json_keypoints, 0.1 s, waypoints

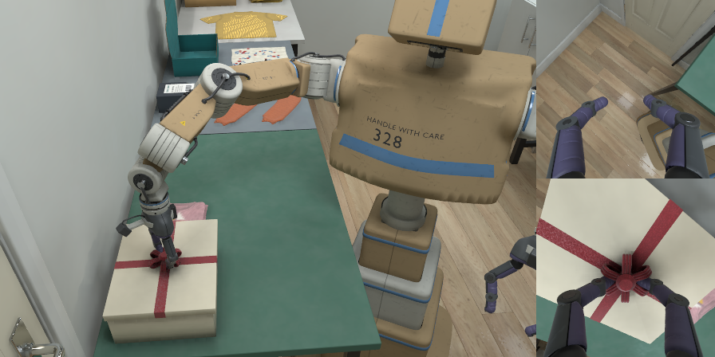R 499 -455 922, 2 -1 -100, -53 -85 -1, 31, tips 0 -24 145, 0 23 145. L 445 239 1010, 48 -16 -86, -35 -94 -1, 52, tips 0 34 146, 0 -34 146. Base. Camera 1069 62 1694, -73 -33 -60, -40 91 -1
{"right": {"points": [496.4, -454.5, 1041.9, 512.2, -433.6, 922.1, 485.4, -476.8, 921.8], "thumb": [0.0, -24.1, 144.6], "index": [0.0, 23.5, 145.1]}, "left": {"points": [387.5, 258.6, 1113.7, 432.3, 205.3, 1009.6, 457.2, 272.8, 1010.6], "thumb": [0.0, 34.5, 146.0], "index": [0.0, -34.0, 146.5]}, "base": [0.0, 0.0, 0.000]}

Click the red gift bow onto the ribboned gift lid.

{"right": {"points": [497.9, -454.6, 1039.3, 525.2, -412.7, 919.4, 472.7, -497.1, 919.1], "thumb": [0.0, -48.8, 145.8], "index": [0.0, 49.5, 146.1]}, "left": {"points": [388.2, 259.0, 1113.7, 432.4, 204.9, 1009.6, 457.7, 272.4, 1010.2], "thumb": [0.0, 34.7, 146.1], "index": [0.0, -34.3, 146.8]}}
